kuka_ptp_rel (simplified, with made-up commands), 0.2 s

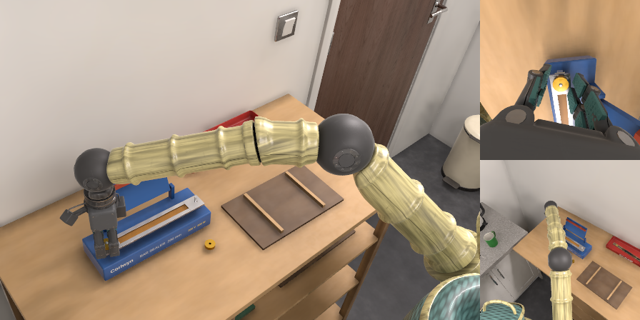R joints 136 -15 29 63 -10 -72 164, 830 186 101, 1 0 -100, 77 -64 0, 42. Torso joints 461. Base. Camera 249 663 1054, 35 -64 -68, -83 -55 9

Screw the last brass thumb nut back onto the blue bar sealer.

PTP_REL {A1 0.23, A2 0.97, A3 1.47, A4 -0.46, A5 -1.46, A6 -1.29, A7 -2.67}
SET_torso({t1 1.5})
